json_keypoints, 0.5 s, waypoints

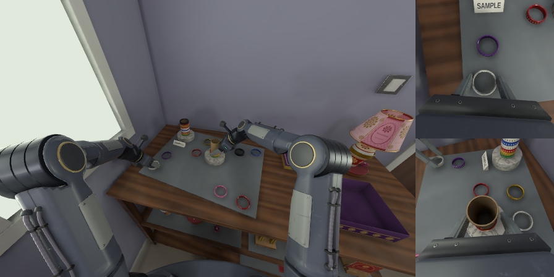R 623 -21 80, 24 59 -77, 93 -37 0, 72. L 551 312 32, 42 -25 -88, -50 -87 0, 56. Base. Camera 60 4 598, 78 3 -62, 3 -100 0
{"right": {"points": [594.7, -92.5, 172.0, 580.3, -4.2, 79.6, 665.8, -38.7, 79.4]}, "left": {"points": [501.1, 341.7, 136.8, 531.8, 279.1, 31.9, 570.1, 345.4, 31.5]}, "base": [0.0, 0.0, 0.000]}

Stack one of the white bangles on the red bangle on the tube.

{"right": {"points": [579.0, -180.1, 203.3, 568.1, -91.0, 111.3, 652.5, -128.2, 111.5]}, "left": {"points": [519.7, 274.3, 196.0, 549.3, 214.5, 90.8, 586.1, 270.0, 90.8]}}
